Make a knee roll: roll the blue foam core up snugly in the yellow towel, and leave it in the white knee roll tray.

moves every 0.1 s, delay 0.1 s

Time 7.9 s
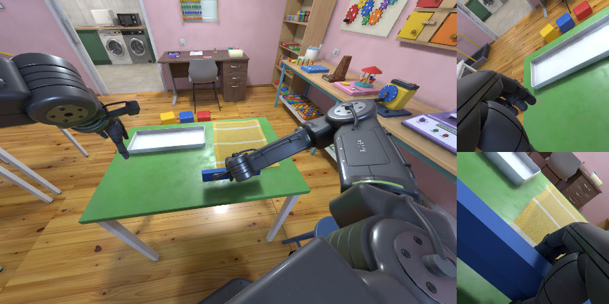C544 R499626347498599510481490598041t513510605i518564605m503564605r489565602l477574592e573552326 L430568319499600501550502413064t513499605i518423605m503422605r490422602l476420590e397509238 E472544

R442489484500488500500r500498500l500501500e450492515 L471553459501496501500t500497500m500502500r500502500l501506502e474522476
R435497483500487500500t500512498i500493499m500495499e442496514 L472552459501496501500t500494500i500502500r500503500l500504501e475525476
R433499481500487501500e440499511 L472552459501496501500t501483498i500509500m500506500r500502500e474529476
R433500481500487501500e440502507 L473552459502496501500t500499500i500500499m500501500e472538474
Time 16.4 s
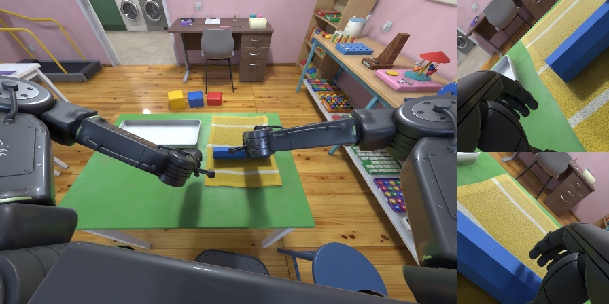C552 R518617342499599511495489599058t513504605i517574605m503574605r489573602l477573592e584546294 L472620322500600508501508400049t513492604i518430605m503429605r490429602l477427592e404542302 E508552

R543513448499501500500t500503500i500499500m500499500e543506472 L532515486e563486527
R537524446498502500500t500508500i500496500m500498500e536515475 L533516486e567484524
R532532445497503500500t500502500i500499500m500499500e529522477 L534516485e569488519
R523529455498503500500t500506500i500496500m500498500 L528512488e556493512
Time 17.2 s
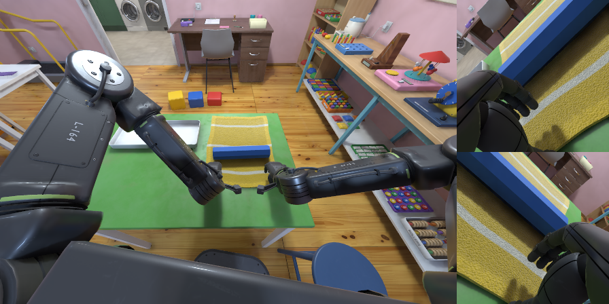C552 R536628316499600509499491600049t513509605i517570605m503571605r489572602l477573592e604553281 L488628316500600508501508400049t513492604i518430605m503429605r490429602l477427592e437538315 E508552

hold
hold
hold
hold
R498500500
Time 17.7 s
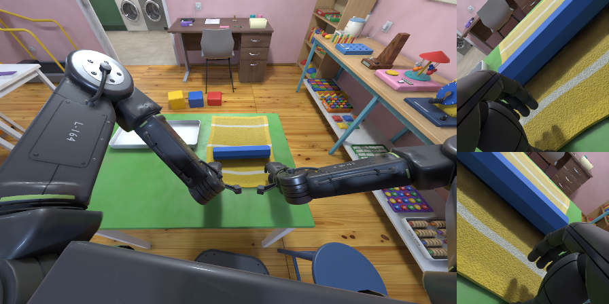C552 R536628316500600508499492600050t513508605i517571605m503571605r489572602l477573592e604552281 L488628316500600508501508400049t513492604i518430605m503429605r490429602l477427592e437538315 E508552

hold
hold
R500499499
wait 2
R500501499 L500501499
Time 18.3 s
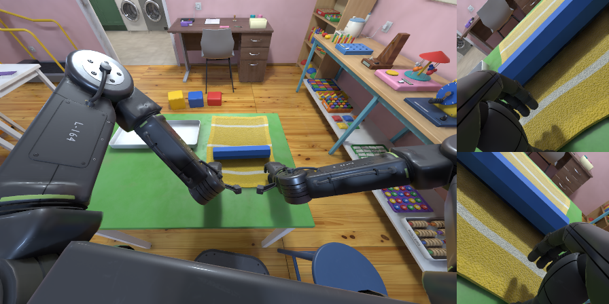C552 R536628316500600508499492600050t513508605i517571605m503571605r489572602l477573592e604553281 L488628316500600508501508400049t513492604i518430605m503429605r490429602l477427592e437538315 E508552

R500506499 L500506499
R500512499 L500512499
R499516500 L499516500
R499516500 L499516500
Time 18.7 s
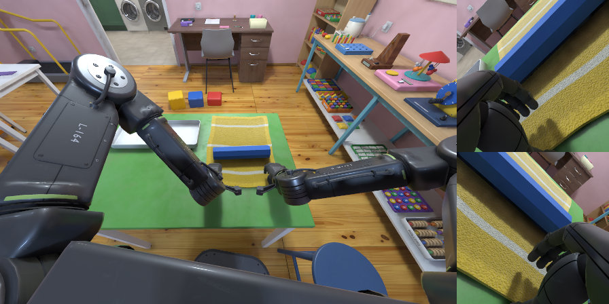C552 R536630316500600508499492600050t513508605i517571605m503571605r489572602l477573592e604554281 L489630316500600508501508400049t513492604i518430605m503429605r490429602l477427592e438540315 E508552

R499512499 L499512500
R500507499 L500508499
R500505499
R500503500
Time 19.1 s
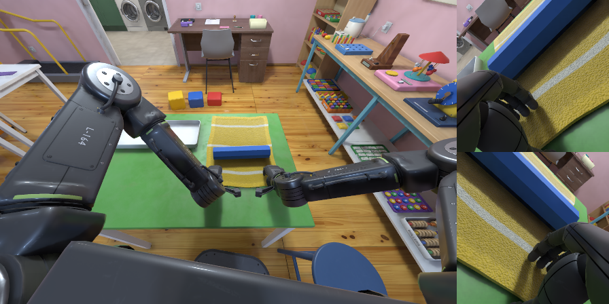C552 R536633317500600508499492600049t512509604i517571605m503571605r489572602l477573592e603557282 L489634316500600508501508400049t513491604i518430605m503429605r490429602l477427592e438543316 E508552

R500502500 L499503500t500502501
L499502500
Lt500503501
Rt500499500
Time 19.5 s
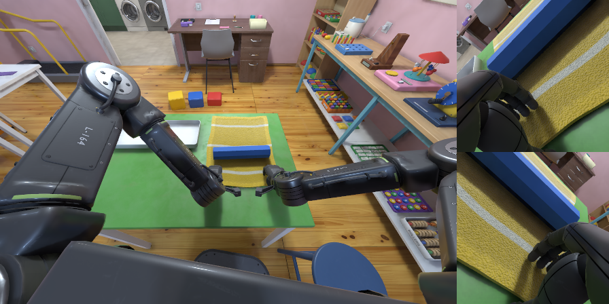C552 R536633317500600508499492600049t512509604i517571605m503571605r489572602l477573592e603557282 L489633316500600507501507400048t512490605i518430605m503429605r490429602l477427592e438543316 E508552

hold
Lt500504500
Rt500499500
Rt500500501r500499500 Lt500503500l500501500
Rt500505500i500495500m500495500r500495500l500496500 Lt500497500i500505500m500505500r500505500l500505500
R500501499 L500502499
Ri500495500m500495500r500495500l500496500 L500501500t500496500i500505500m500505500r500505500l500505500
Rt500505500i500495500m500495500r500495500l500497500 Lt500496500i500505500m500505500r500505500l500505500
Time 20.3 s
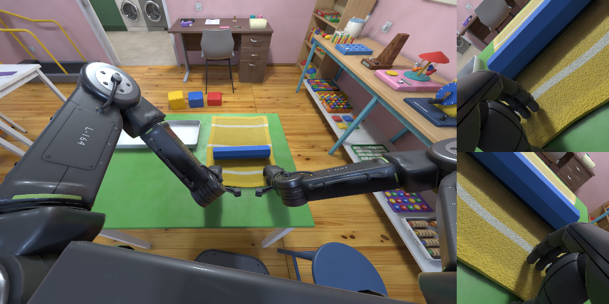C552 R536633317500600508499492600044t512510604i517566605m503567605r489567602l477569592e603557282 L489633316500600507501507400044t512490605i518434605m503433605r490433602l477432592e438543316 E508552

Ri500495500m500495500r500495500l500497500 Lt500496500i500505500m500505500r500505500l500505500
Rt500505500i500495500m500495500r500495500l500497500 L499501500i500505500m500505500r500505500l500505500
Rt500505500i500495500m500495500r500495500l500497500 Lt500495500i500505500m500505500r500505500l500505500
Rt500505500i500494500m500495500r500495500l500496500 Lt500495500i500505500m500505500r500505500l500505500
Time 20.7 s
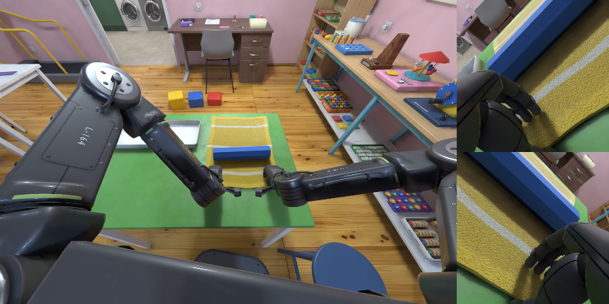C552 R536633317500600508499492600037t512512604i517561605m503561605r489561602l477565592e603557282 L489633316500600508501508400037t512489605i518439605m503438606r490439602l477438592e438543316 E508552

Rt500505500i500494500m500495500r500496500 Lt500495500i500506500m500506500r500505500l500505500
Rt500505500i500494500m500495500r500496500l500496500 Lt500494500i500506500m500506500r500505500l500505500
Rt500506500i500494500m500495500r500496500l500496500 Lt500494500i500506500m500506500r500505500l500505500
Rt500506500i500494500m500495500r500496500l500496500 Lt500493500i500506500m500506500r500505500l500506500
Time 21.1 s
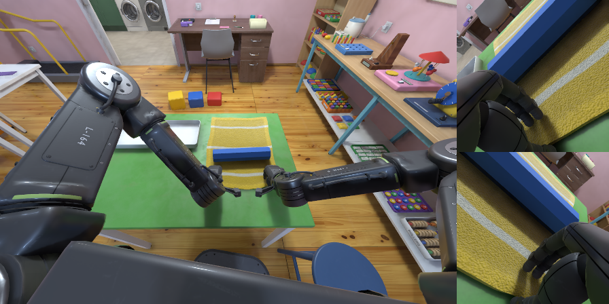C552 R536633317500600508499492600028t512514605i517554606m503555605r489556602l477561592e603557282 L488633316500600508501508400028t512485605i518445606m503445606r490445602l477445592e438543316 E508552

Rt500506500i500493500m500495500r500496500l500495500 L500502500t500492500i500507500m500506500r500505500l500506500
Rt500507500i500493500m500495500r500496500l500495500 Lt500492499i500507499m500506499r500505500l500506500
Rt500507500i500492499m500495500r500496500l500494500 Lt500491499i500508499m500506499r500505500l500506500
Rt500507500i500492499m500495500r500495500l500494500 L499501499t500492499i500507499m500506499r500505500l501506500
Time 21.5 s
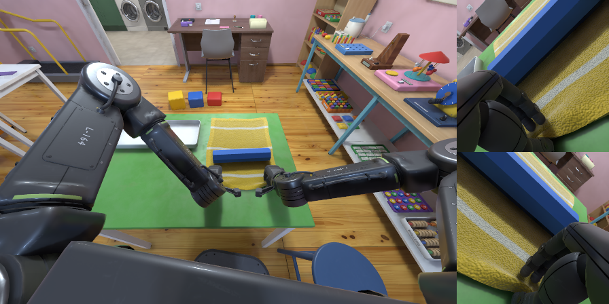C552 R536633317500600508499492600016t512520605i517548606m503550605r489551602l477555592e603557282 L489633316500600508501508400014t512478605i518452606m503451605r490451602l476452592e438543316 E508552

Rt500507500i500492498m500495500r500495500l500494500 L499501499t500494500m500505500r500505500l501506500
Rt500507500m500495500r500495500l500494500 Lt500494500i500506499m500505500r500506500l500505500
Rt500508499i500495498m500494499r500495500l500494500 Lt500493500i500506499m500505500r500506500
Rt500510499m500493499r500495500l500494499 Lt500491499i500503499m500502499r500505500
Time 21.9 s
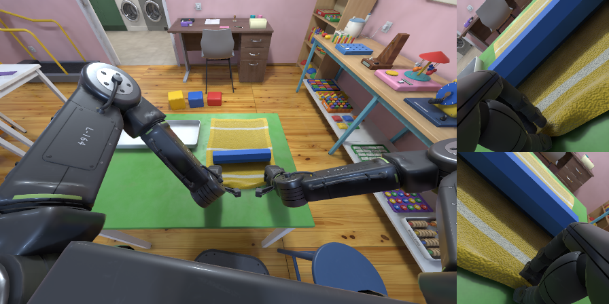C552 R536633317500600509499491600006t513524606i518541605m503545606r489545602l476547592e603557282 L489633316500600508501508400006t512475605i518456606m503455606r490458603l476459592e438543316 E508552

Rt500508498i500498499m501497498r500494500l500494499 Lt501490497i499505498m500503498
Rt501514496i499494498m501496498 Lt501484495i499508497m500505498
Rt501520494i499491497m501494497 Lt502480493i499511496m500507497r500501499
R500501499t501521493i499489496
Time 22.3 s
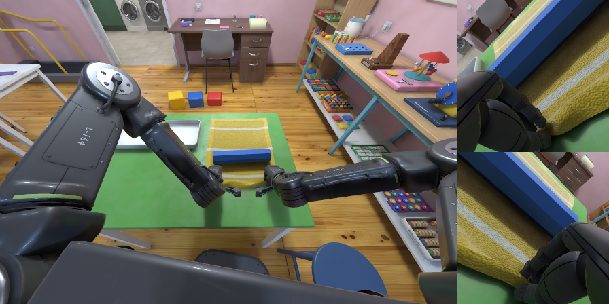C552 R536633317500600509499491600004t513527605i518542605m503545606r489539602l476541591e603557282 L489633316500600508501508400004t513473605i518457606m503456606r489461603l476460592e438543316 E508552

hold
Rm501492497 Lt501480493m501507497
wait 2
R500500501499500500500 L499500500
R500491508498500500500 L499491507499500500500e496487498
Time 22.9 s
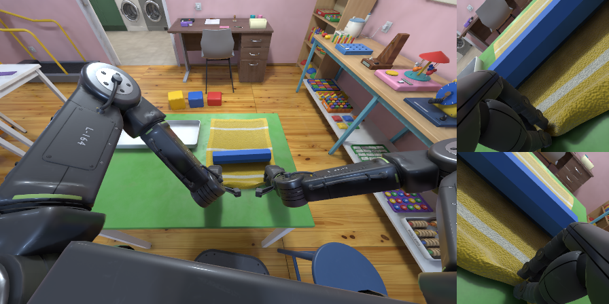C552 R536633317500600509499491600003t514527606i520541605m504545607r489538602l476540591e603557282 L488633316500600508501508400002t513473605i519459605m503456606r489461602l476460592e438543316 E508552

R500481517497500500500 L499480516498500500500i497509496e489475495
R499472524497500500500t500521493 L499472524497500500500e484468492
R499469528497501500500 L499469528497500500500e482468490
R499470531497501500500 L499470531497500500500i499510496e481471490
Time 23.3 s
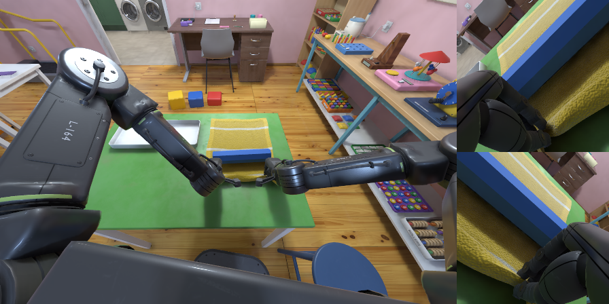C552 R536627322500600505499495600003t514527606i520541605m504544607r489538602l476540591e603552282 L488627322500600506501506400002t512472605i517458605m503457606r489462602l476460592e435537314 E508552

R499474533496500500500 L499473533496500500500
R499478536495500500500 L500478536495500499500e480489492
R500483538494500500500 L500482538494500499500e477502494
R500488540493500500500i497490496 L499489540493500500500e477516498
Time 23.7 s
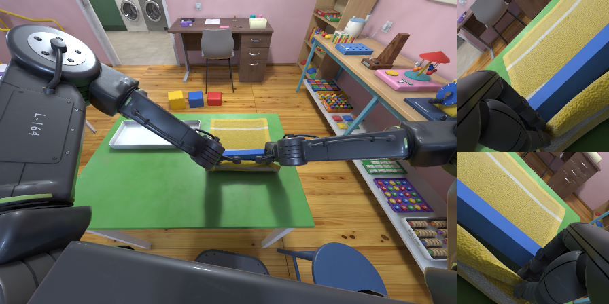C552 R536619334500600500500500600002t514527606i520541605m504544607r489538602l476540591e601545284 L488619333500600500501500400002t512472605i516459605m503457605r489462602l476460592e429529311 E508552

R500493541492500500500 L499494541492500500500m501506498e483524501
R500498541490500500500 L498499541490500500500
R500502541488500500500 L499502541488500499500
R500504540487500500500 L499504540487500499500
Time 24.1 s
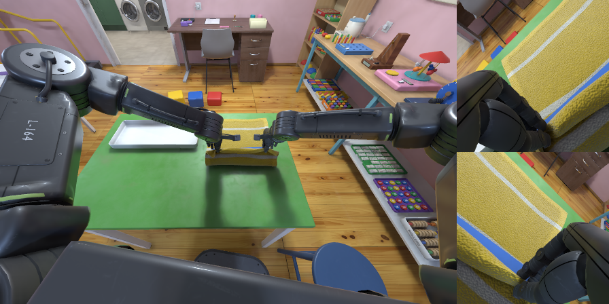C552 R536617347500599489500511599002t514527606i520540605m504544607r489538602l476540591e595541288 L488617346500599490501490401002t512473605i516459605m503458606r489462602l476460592e423534311 E508552

R500505537487500500500t500521493r500501500l500500501 L500504537487500499500
R499503527491500500500t499510497i498501500m499504500r499509502l497508503 L500503527490500500500t501491497i501498500m500495500r499490503l497492502
R499502516t498488500i499521503m499518501r498528503l496525502 L500501516t500513501i502476503m500480502r498476503l496475502
R500500507t498473499i500538501m499534500r500539500l500534498 L500500508t500528500i501465502m501466500r499466501l500465498
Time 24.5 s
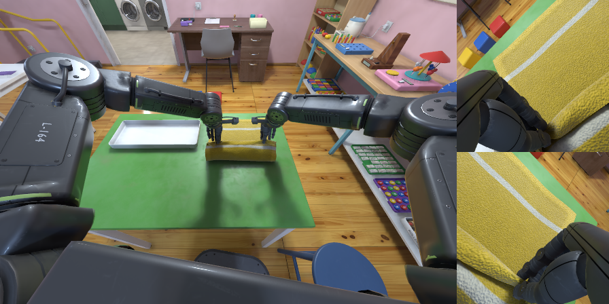C552 R535618358500597475500525597005t514527606i519542605m504547607r488544603l474545594e585544293 L488618357500597475501475403003t512472605i517458605m503454606r489456604l474455593e426538312 E508552

R501499503500500500500t499470499i499536500m500527499r500531498l502527497 L500499504t500531499i500467500m501473499r500472499l503470496
R500498503t500481498i499523497r502516497l502515497 L500498503t500520498i500480498r502484498l504485496
R500499503i499512497m500508498r501506498l502509497 L500499503t500508498i500491497m500492498r502490498l503493498
R500499504i500507498m500505499l502505498 L500499503i500492497l501496498
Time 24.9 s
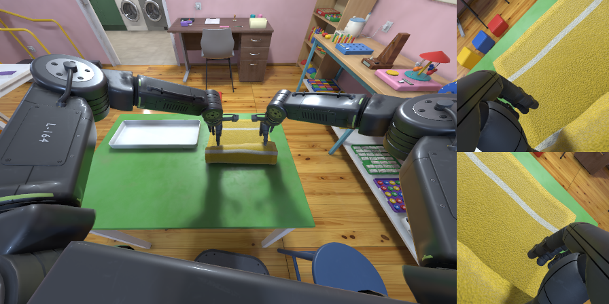C552 R535618360500597474499526597065t513499605i518577607m503576606r489579602l475577591e584545294 L488618359500597475501475403063t513501605i517426608m503424606r489424604l476422591e427539313 E508552

R500498502501500500500t500499500i500502499 L500499502501500500500l500498499
R500497495506500500500e504494498 L500497495506500500500l500499500
R500496487511500500500e513487492 L500496487511500500500m500499500l500501501
R501495481515500500500e520487488 L499495481515500500500l501500500
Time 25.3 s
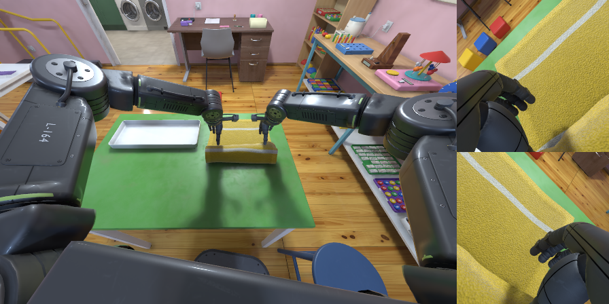C552 R535618360500597478500522597070t513498604i518580606m503580605r489581602l477581589e583545294 L488618359500598478501478402070t513502604i517419605m503420605r490420603l477419589e427539312 E508552

R501495478517500500500 L500495478517500500500l500499500
R500495477517500500500 L500495478517500500500e495493497
R499496477517500500500 L501495478517500500500
R499496477517500500500 L501496478517500500500
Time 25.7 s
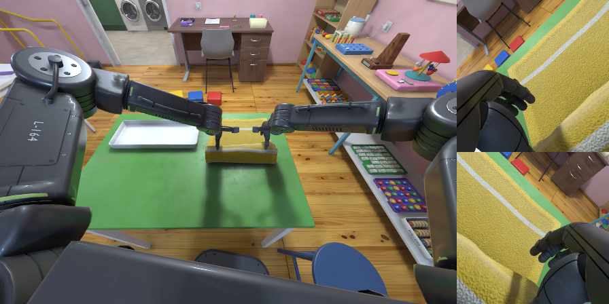C552 R536616354501600497500503600070t513498604i518580606m503580605r489581602l477581589e590541290 L488616354500600497501497400070t513502604i517419605m503419605r490419603l477419589e424536311 E508552

R499496479516499501500 L501496479516500500500
R500496485511499501500 L501497484512500500500
L500498491
R500499497502500500500
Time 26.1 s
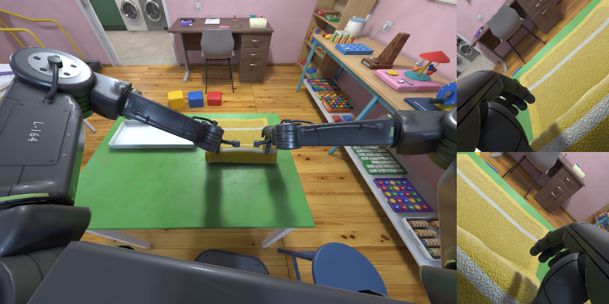C552 R536615349500599513499487599070t513498604i518580606m503580605r489581602l477581589e596543287 L488615348500599514501514401070t513502604i517419605m503419605r490419603l477418589e423536311 E508552

hold
hold
hold
hold
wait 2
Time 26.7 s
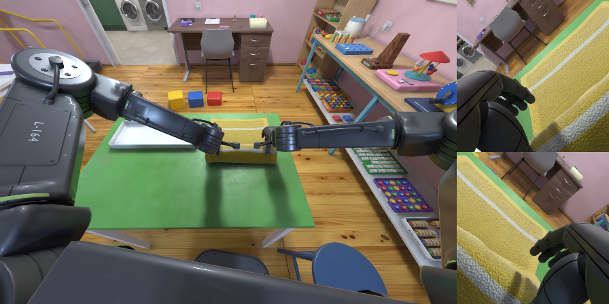C552 R536615349500599514499486599070t513498604i518580606m503580605r489581602l477581589e597543286 L488615348499599515501515401070t513502604i517419605m503419605r490419603l477418589e423536311 E508552

hold
R499509499501500500500 L500509499
R499518498502500500500e498512503 L500519499501501499500
R500525498503500500500e498517503 L500525499502501499500
R500525498504500500500e497519504 L500526498504500499500e507518505
R500524497505500500500e498520503 L500524497505500500500
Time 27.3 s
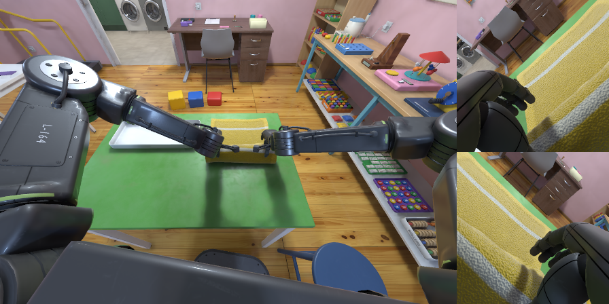C552 R536620349500599516499484599070t513498604i518580606m503580605r489581602l477581589e596546287 L488620348500599516501516401070t513502604i517419605m503419605r490419603l477418589e424540312 E508552

R500521497505500500500t500503500i500498500m500497500r501496500l500498501 L500521497505500500500t500495500i500504500m500503500r500502500
R500515497504500500500t500509500i500492500m500492500r501491500l500493502 L500514497504500500500t500489500i500509500m500509500r500507500l500505502
R500508497t500512500i500489500m500488500r500489500l500489502 L500507497t500497500i500504500m500505500l500507503
R500503496t500503500i500499500m500499500r500496500l500496501 L500502496t500493500i500503500r500507500l500508502
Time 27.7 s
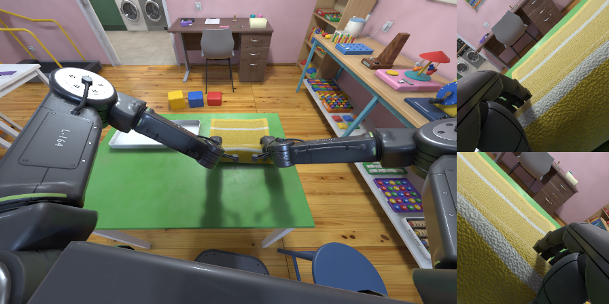C552 R536627348500598521499479598064t513501605i518578606m503578605r490577602l477578590e596552288 L488627348500598521501521402062t513498604i517423605m503423605r490422603l477419589e427545313 E508552

R500501495t500508500i500497500m500498500r500495500l500498500 L500501496t501488500i500506500m500503500r500506500l500507501
R500501495t500514500i500494500m500497500l500499500 L500500496t501485500i500508500m500504500l500504500
R500501496498500501500t500514500m500495500r500498501 L500500497499500500500t501485500r500503500
R500499497492500500500 L500498498493500500500m500504500r500501500l500501500
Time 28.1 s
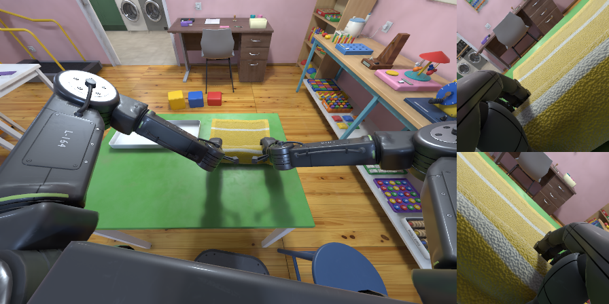C552 R536628348500597522499478597058t513505605i518575605m503576605r490575602l477572591e596553287 L488628347500598522501522402057t512495604i517426605m503425605r490425602l477429592e427546314 E508552

R500496499485500500500 L499495500486500500500
R500494500480500500500r500498500 L499493501481500500500
R500492501478500500500 L500492501478500500500r500501500e489492496
R500491501478500500500e485476508 L500491501478500500500
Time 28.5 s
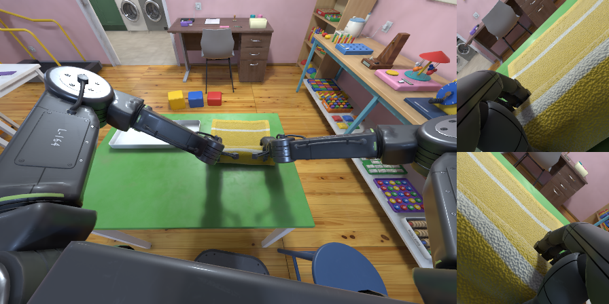C552 R536627347500600509499491600057t513505605i518575605m503575605r489576602l477571591e595550288 L488627346500600509501509400056t513494605i518426605m504425605r490425602l477430592e425543313 E508552

R500491501478500500500 L500492501478500500500
R500492500478501500500 L500493500478500500500
R500494500478501500500 L500494500478500499500
R500495499478500500500 L500495498478500499500
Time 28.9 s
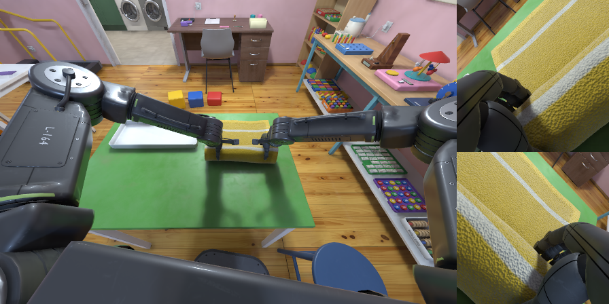C552 R536625346501599484499516599057t513505605i518575605m503575605r490576602l477571592e591543290 L488625346500599484501484401056t513494605i518426605m504425605r490424602l477430592e424541312 E508552

R500497497478500501500 L500497497478500499500
R499498494479500501500 L500498494479500500500
R499500490481500501500 L500500491481500500500
R499502483485500500500e493505504 L500502484486500500500
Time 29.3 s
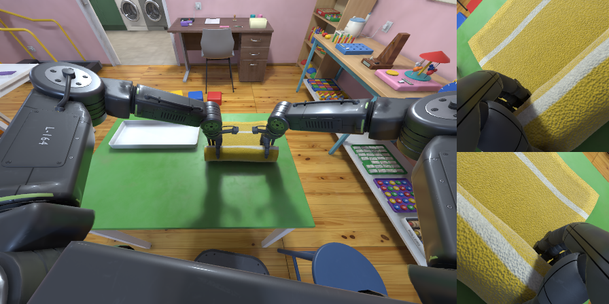C552 R536624345500592460499540592057t513505605i518575605m503575605r490576602l477571592e586544293 L488624344500591459500459409056t513494605i518426605m504425605r490424602l477430592e425542312 E508552

R500504477490500500500e499501501 L500504478490500500500
R500506472493500500500 L500506472493500500500
R500507471494500500500 L500507471494500500500
R500507474 L501508474
